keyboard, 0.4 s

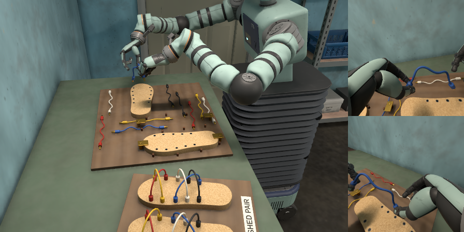R -167 487 1077, 23 77 -59, -93 1 -36, 15, tips 13 20 105, 13 58 105, 6 37 63. L -112 472 974, -43 85 31, 78 18 60, 0, tips 12 -31 104, 13 -50 105, 5 -38 53. Base. Camera 632, 0 56 83, 100 0 0

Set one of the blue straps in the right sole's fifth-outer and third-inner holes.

R> d6 r23 w1 i9 j4 L> a3 r17 s3 k4 l1 index 1 1 -1
